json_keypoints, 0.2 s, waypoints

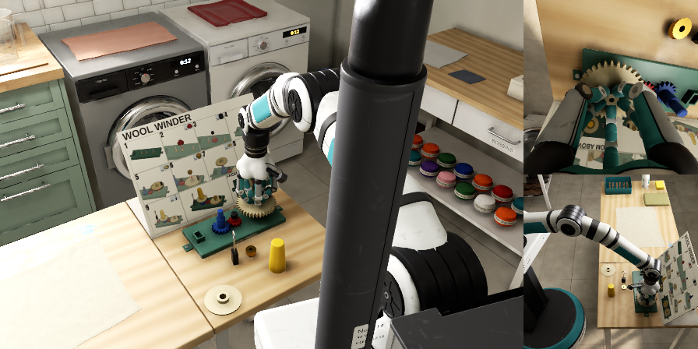R 742 49 77, -1 0 -100, 45 89 0, 18, tips 0 -16 147, 16 -5 146, 10 14 147, -9 14 147, -14 -5 146. Base. Camera -314 341 960, 77 -23 -59, -28 -96 0
{"arm": {"points": [742.9, 48.8, 197.0, 733.3, 32.3, 77.0, 750.4, 65.9, 77.0], "thumb": [0.0, -16.2, 146.9], "index": [16.4, -5.4, 146.4], "middle": [10.4, 14.5, 146.9], "ring": [-9.0, 13.9, 146.7], "little": [-14.2, -4.8, 146.0]}, "base": [0.0, 0.0, 0.000]}

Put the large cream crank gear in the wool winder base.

{"arm": {"points": [743.0, 48.6, 190.8, 736.7, 38.6, 70.8, 747.2, 59.2, 70.8], "thumb": [0.0, -2.2, 139.3], "index": [-1.0, 0.4, 136.0], "middle": [0.9, -3.2, 135.8], "ring": [1.7, -2.2, 135.5], "little": [0.8, 1.8, 136.2]}}
